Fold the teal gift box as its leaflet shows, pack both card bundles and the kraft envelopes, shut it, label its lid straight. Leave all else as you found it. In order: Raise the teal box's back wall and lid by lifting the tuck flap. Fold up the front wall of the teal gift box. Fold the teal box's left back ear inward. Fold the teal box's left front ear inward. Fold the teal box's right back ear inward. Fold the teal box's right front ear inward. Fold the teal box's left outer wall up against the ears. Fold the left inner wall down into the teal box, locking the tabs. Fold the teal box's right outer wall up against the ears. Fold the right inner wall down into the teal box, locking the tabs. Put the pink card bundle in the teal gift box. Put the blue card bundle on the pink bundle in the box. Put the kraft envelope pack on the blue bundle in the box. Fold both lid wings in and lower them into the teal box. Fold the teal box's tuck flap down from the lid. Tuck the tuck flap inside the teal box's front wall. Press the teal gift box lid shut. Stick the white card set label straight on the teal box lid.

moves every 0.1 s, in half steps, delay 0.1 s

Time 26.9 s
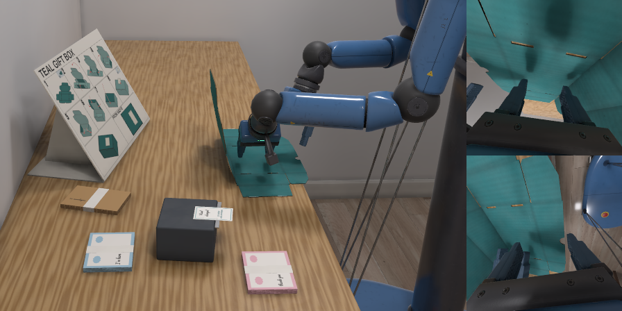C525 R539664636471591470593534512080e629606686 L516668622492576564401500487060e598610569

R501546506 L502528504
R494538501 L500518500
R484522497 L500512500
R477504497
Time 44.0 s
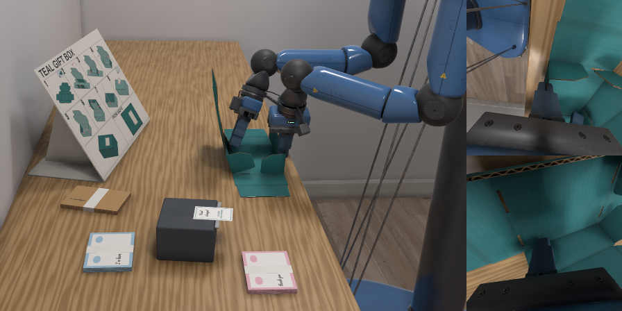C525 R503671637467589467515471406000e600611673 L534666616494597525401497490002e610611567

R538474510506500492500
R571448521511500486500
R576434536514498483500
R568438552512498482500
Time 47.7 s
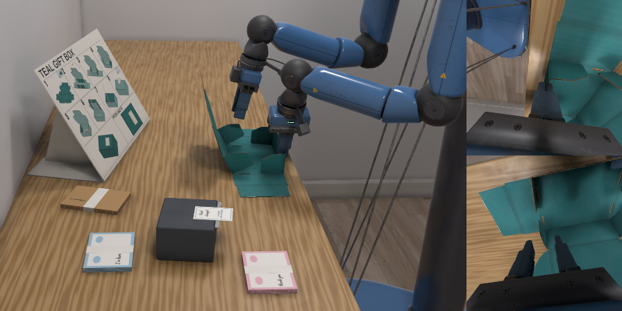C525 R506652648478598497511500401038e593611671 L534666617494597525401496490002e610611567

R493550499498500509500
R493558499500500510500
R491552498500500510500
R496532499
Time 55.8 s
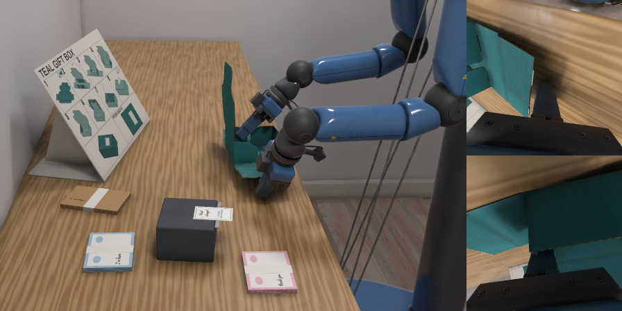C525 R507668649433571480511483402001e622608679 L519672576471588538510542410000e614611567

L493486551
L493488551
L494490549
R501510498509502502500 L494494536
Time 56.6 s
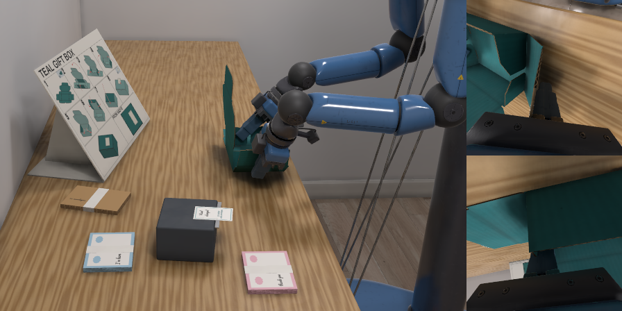C525 R507668648431572491511497401001e621609681 L517668592471588538510542410000e614611566

R501510498504500501500 L498490509500500500522
L497488510
R500510500 L497490513
L497492516
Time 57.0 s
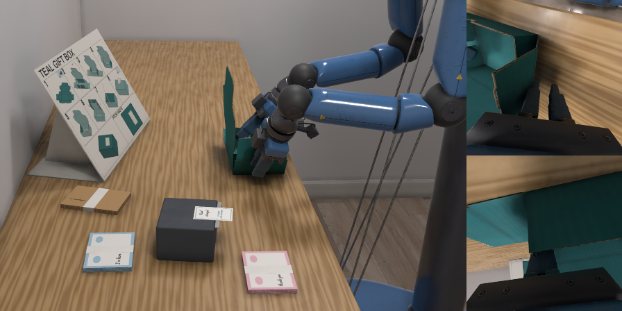C525 R507668648431572492511499401001e620609681 L517666594471588538510542410022e613611566

L496492517503500500511
L498480506510502500500
L499468494519500502500
L500466497523500503500
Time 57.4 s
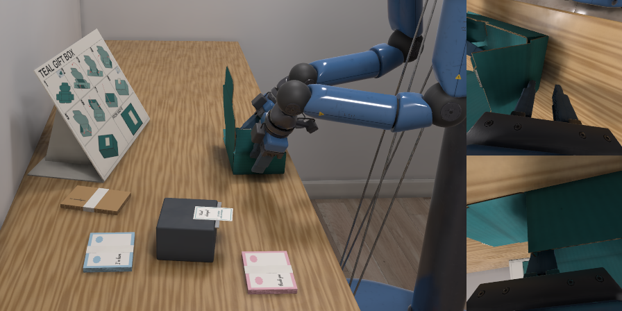C525 R507668648431572492511499401001e620609681 L517662596471585544510549413033e614611566

L498470509522500502500
L495484522513500500500
L495500535
L493508541
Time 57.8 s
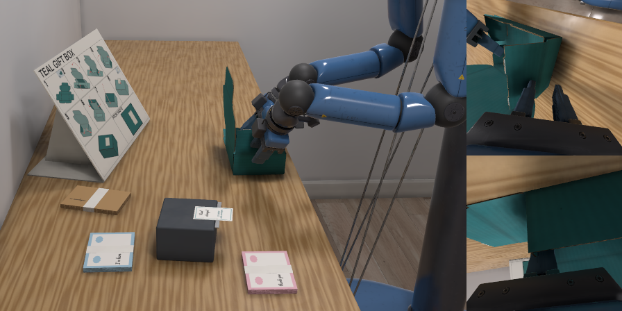C525 R507668648431572492511499401001e620609681 L516658600470580553509557419033e614611566

L494512536497500500500
L496510525484500500500
L499510514470500496500
L498510509463500496500
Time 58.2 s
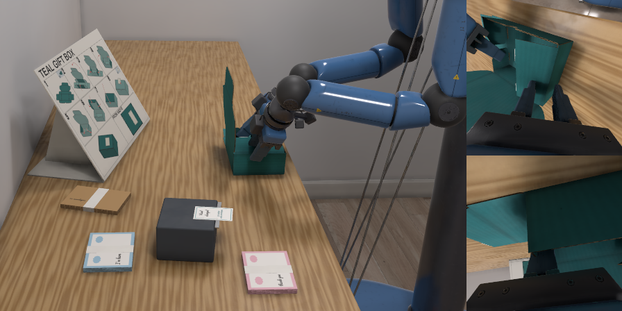C525 R507668648431572492511499401001e620609681 L516660605471586543510547412033e611611566

L497510503461500494494
L498510499461500494500
L498510499461500494500
L500510500461500494500
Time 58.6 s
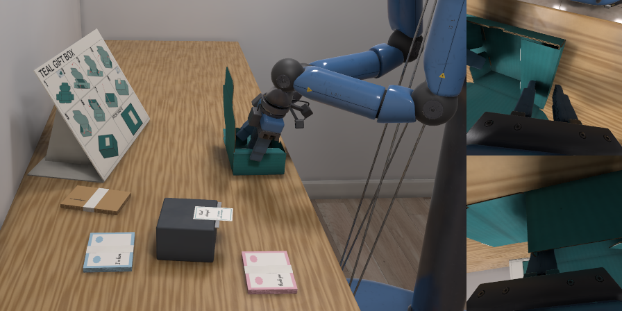C525 R507668648431572492511499401001e620609681 L516662606474595516511519402033e605611568

L497510500463500498500
L493514499474500513500
L488520496485500529497
L488524493490500535500
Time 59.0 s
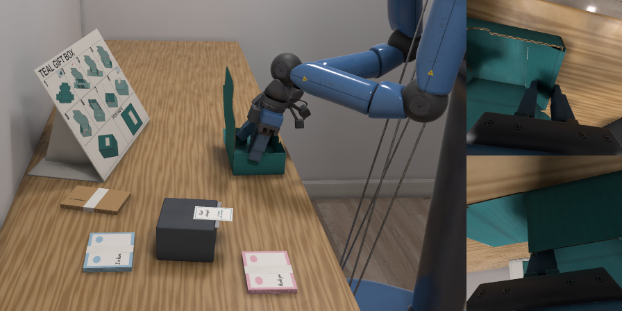C525 R507668648431572492511499401001e620609681 L514664606465594496511500401024e605611570

L486522492493500538496
L486518492493502538500
L488510493491502537495
L489508488491500537500
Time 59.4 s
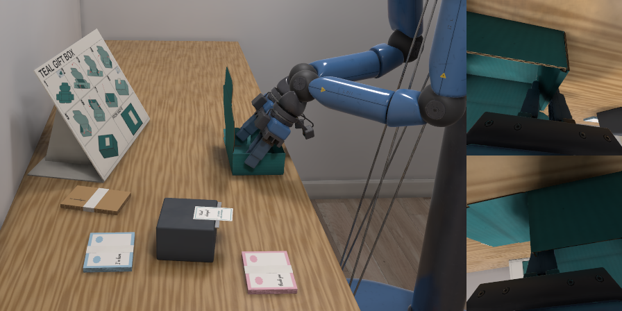C525 R507668648431572492511499401001e620609681 L512667605440580492510497401020e613611565

L488512486491500534490
L490512487492500522491
L493514492495498506494
L495514493496496499488
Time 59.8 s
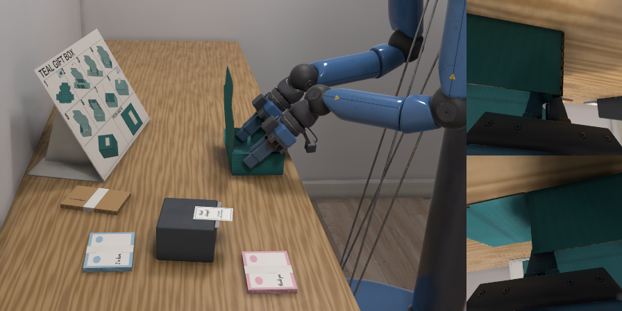C525 R507668648430571492511499401001e620609681 L511666604427568491510496401012e616611563

hold
hold
L497510495
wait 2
L495516493497498503507
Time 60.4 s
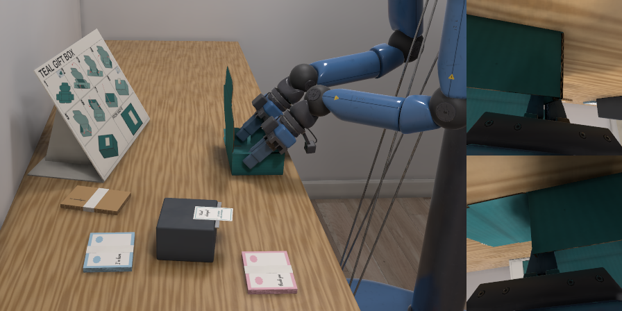C525 R507668648430571492511499401001e620609681 L511667604428568490510496401010e616611563

L494522495498498506500
L493530492
L495538491497496503500
L496544489
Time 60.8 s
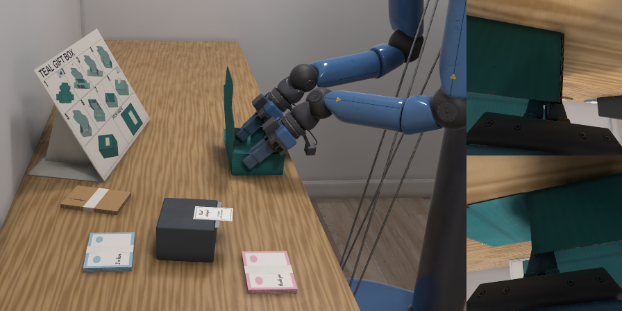C525 R507668648430571492511499401001e620609681 L510668604425565490510496401012e616611563

L497538488497498497507
L498538486
L497538485
hold
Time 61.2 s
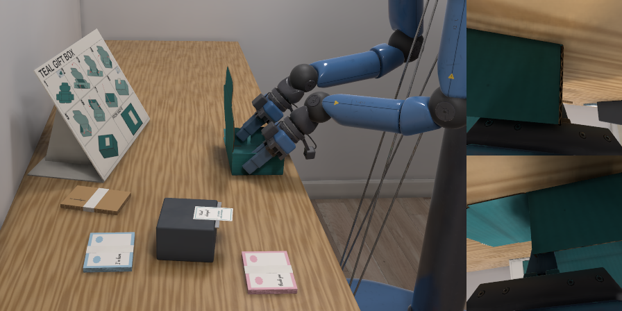C525 R507668648430571492511499401001e620609681 L511670604427568490510496401012e615611563

hold
hold
R496502499500500500500
L495532483495496509507
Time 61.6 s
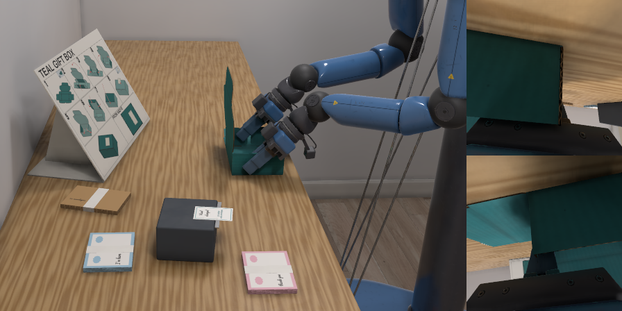C525 R507668648430571492511499401001e620609681 L511671604428569491509496401011e615611563

hold
hold
L495532483
hold
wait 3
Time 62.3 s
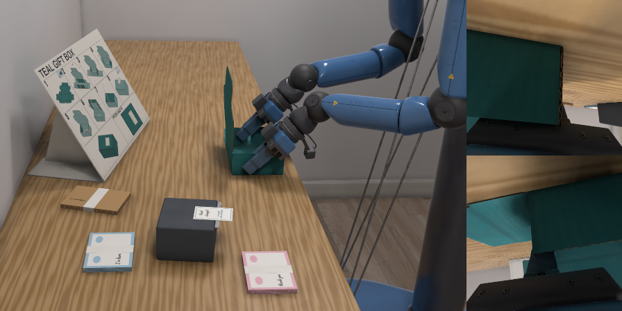C525 R507668648430571492511499401001e620609681 L511671604428569491509497401011e615611563

R496502499500500500523 L495520491501496506490
R500496500501500498500 L497508497506496502500
R522468502501500496500 L497506497506498502500
R545436508499498494500 L495504496
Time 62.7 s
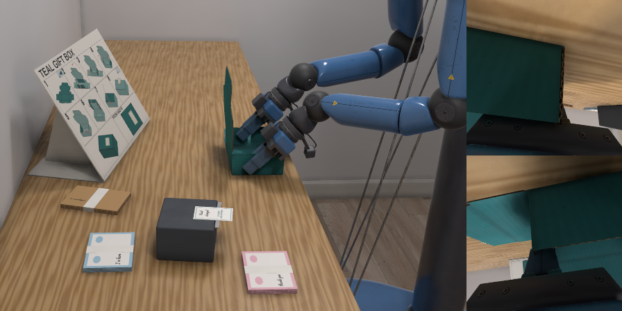C525 R508667648431572492511500401012e620609681 L511671604429570492510500401010e616611563

R541432533493496487500 L497504497500498503500
R522448559486494476476
R504474572482492468500
R492496573481490467500
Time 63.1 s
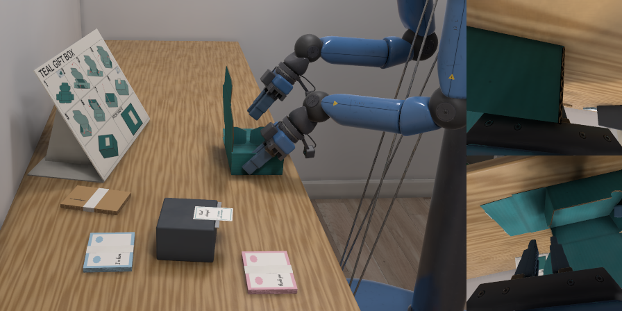C525 R516654659445581483514489402019e627607676 L511671604428569492511500401010e616611563

R484510577478492464500
R475520580474494462500
R469522577475494464500
R469520565478496470500
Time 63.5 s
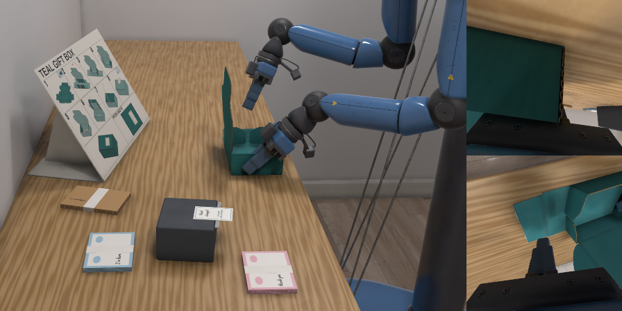C525 R511657675469588464514467407000e605611672 L511671604429570492511500401010e616611563

R475516547486498476500
R485510529493500484500
R493506515495500491500
hold
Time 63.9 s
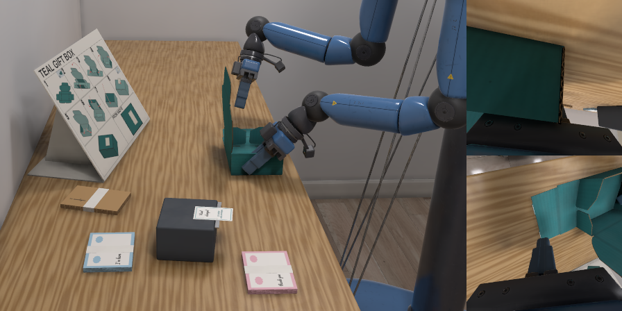C525 R507659682481588456510457410000e592611677 L510671604429570492511500401010e616611563

R499500502
hold
hold
R498516499 L500504497507500503500
R497530497 L498504496516498505500
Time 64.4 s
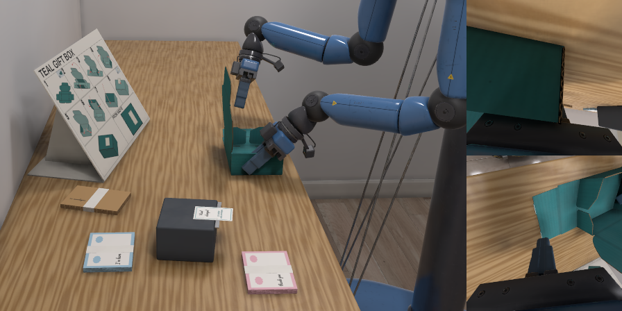C525 R507660682481588456510457410000e592611677 L510671604429570493511501401010e616611563

R498538496 L499504494522498505500
R499538494 L499504494521500506500
R502538488 L500504497513500506500
R502536481 L500506497507500503500
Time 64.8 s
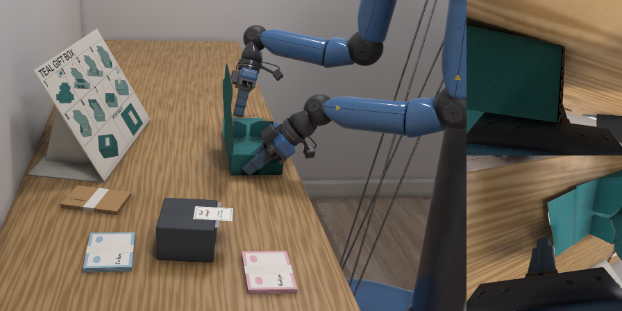C525 R507668681481588456510457410000e592611677 L511671603427569503511515402010e619611561

R502522468
R505506458
R505492453
R506486448
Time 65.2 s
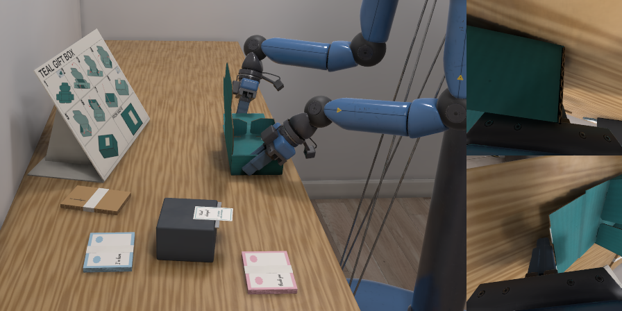C525 R508672674481588456510457410000e595611675 L511671603428569504510517402010e620611561

R506488448 L500504497500498503500
R505490453
R505494465 L498504499490498502500
R502498478 L497506500482498501500
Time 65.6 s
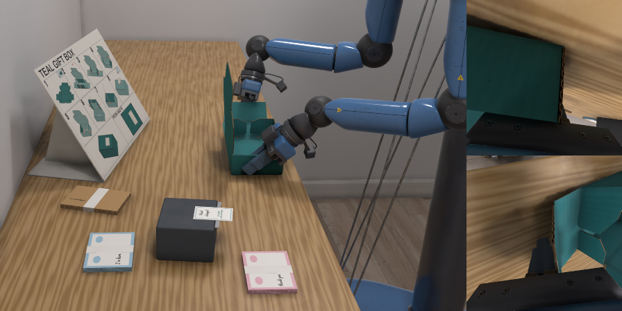C525 R509669663481588456510457410000e598611674 L511671603428569503511516402010e619611561

R503498484 L497506503482500501500
R501494486500500500514 L497506500486500502500
R500490487 L497506500489498501500
R500488490500500500522 L498504499493498502500
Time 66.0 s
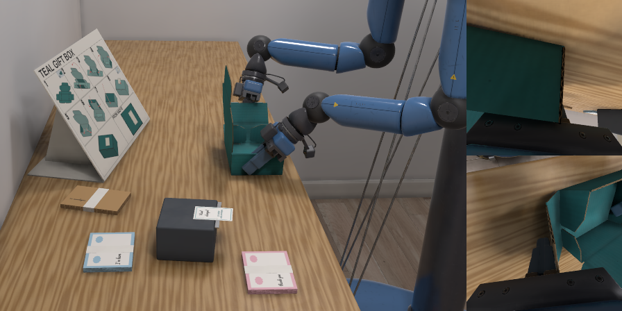C525 R509668660481588456510457410000e599611674 L511671604429570495511503401010e616611563

R500490490
R500490487
R501492483
R502492481497500500511
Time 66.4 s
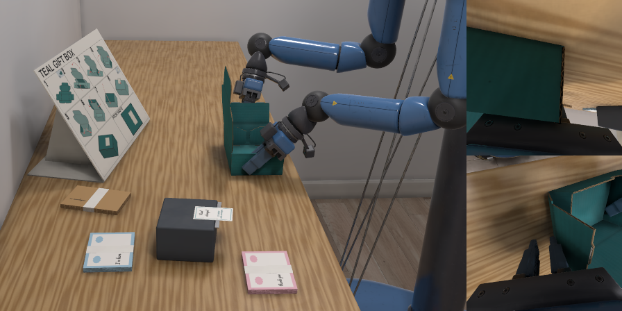C525 R510665657481588456510458410022e600611673 L511671604429570492511500401010e616611563

R501482493490500500500
R498468506481500498500
R497464503477500497500
R501470493478500498500
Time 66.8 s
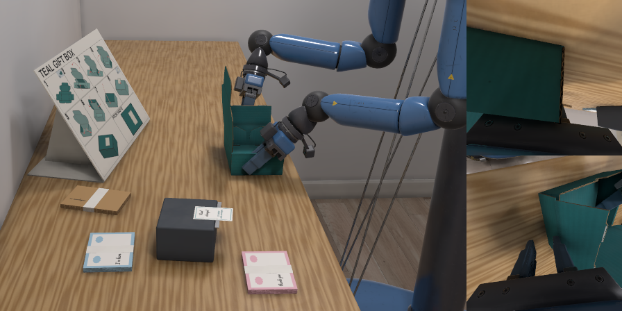C525 R510660656482584448509449414033e599611674 L511671604429570492511500401010e616611563

R502484478487500500500
R503498464
R504508460
R504512463503500500500
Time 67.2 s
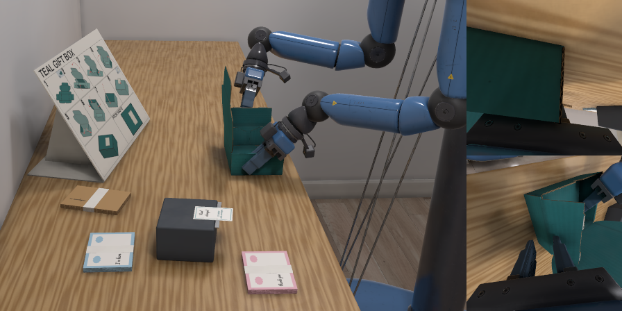C525 R510658651482579442509443419032e600611673 L511671604429570492511500401010e616611563

R503512474514500501500
R501510486529500503500
R501508493537500504500
R500508497540500504494 L498504499500500503500
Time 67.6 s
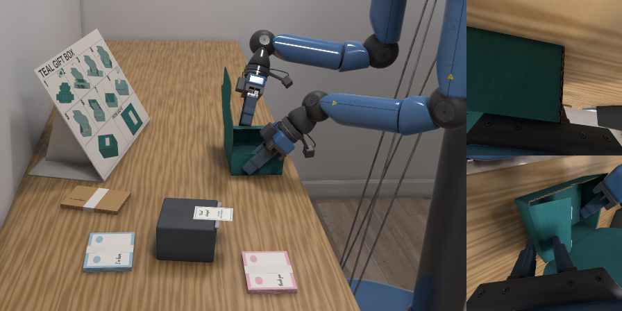C525 R511660646481587455510456411033e602611673 L511671604429570492511500401010e616611563

R500510500540500504500
R499510502537500504500
R499510502537500504500
R498508499536500506500
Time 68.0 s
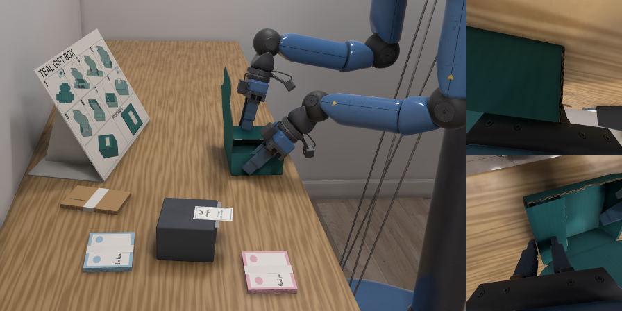C525 R511662646478596482511484402027e601611674 L511671604429570492511500401010e615611563

R493514499522500518500
R489520501508500532497
R488522503500500538500
R486520504499500540496
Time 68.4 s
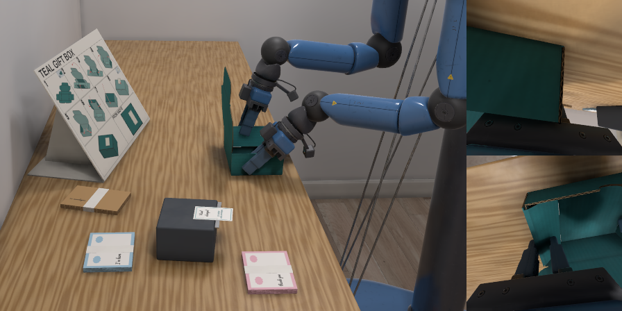C525 R509665646462592496511500401024e608611676 L511671604429570492511500401010e615611563

R486516504500500538500
R485516503500500538495
R484508507500498538500
R486510512500498536500
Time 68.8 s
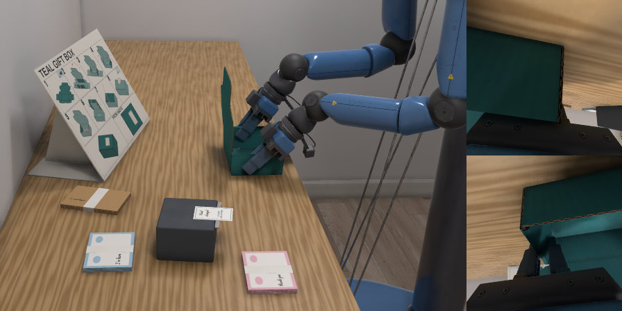C525 R507666646437577495512503401020e617609681 L511671604429570492512500401010e615611563

R488510511501502521500
R491512511504504508500
R491512508504504501490
hold
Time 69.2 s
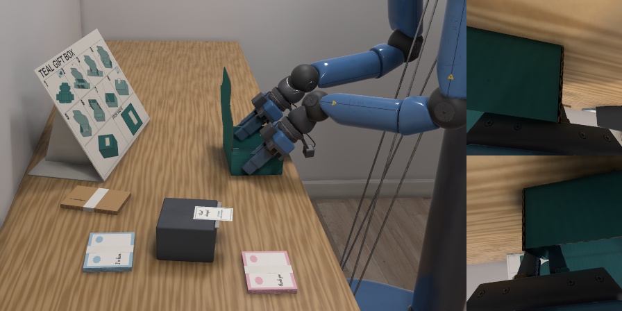C525 R506666646427568492513503401017e620609682 L510671604429570492512500401010e615611564

R492512509506506499492
R492512509506506499493
R494512508507504498494
R494512508507504498494
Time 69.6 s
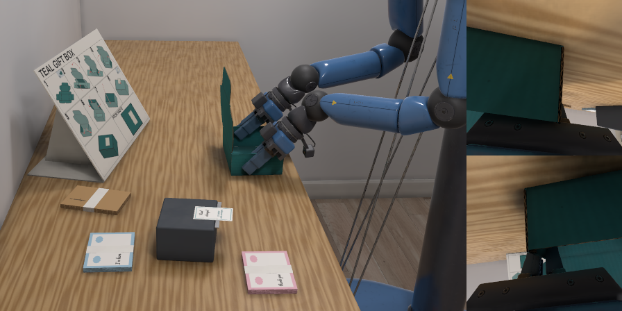C525 R506666647427567492513503401011e620609682 L511671604429570491512500401010e615611564

R493512505504504498495
R493512505503504497495
hold
hold
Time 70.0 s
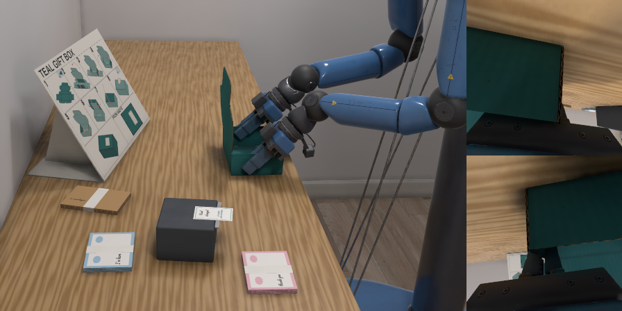C525 R506666647427568493512504401010e620609682 L511671604429570491512500401010e615611564

R495512503503502500507
R492518504502502504500
R492524504501502506500
R492532504499504504500
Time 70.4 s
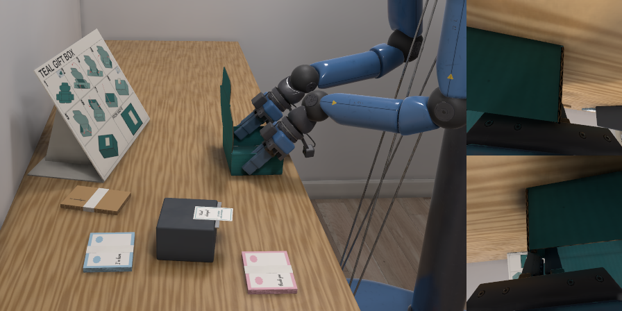C525 R506666647426567493513505401010e620608682 L511671603429570491512500401010e615611564

R492540507
R494536508503502500507
R495532509
R496532512
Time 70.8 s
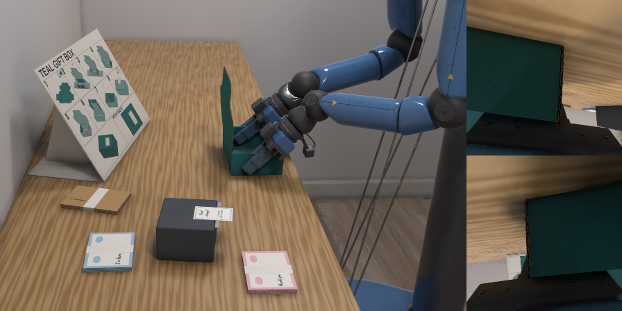C525 R505670647425566493513504401012e619609681 L511671603429570491512500401010e615611564

R496534512
R496534512
hold
R493532512
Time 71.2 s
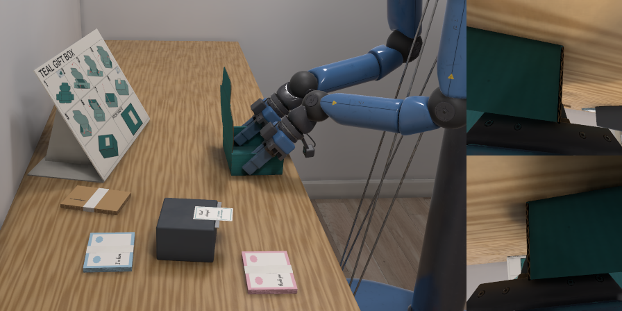C525 R505671647427568493513504401011e618609681 L511671603429570491512500401010e615611564

hold
hold
R495516506495504503513 L494504501499504504514
R496502502490504500500 L492502501
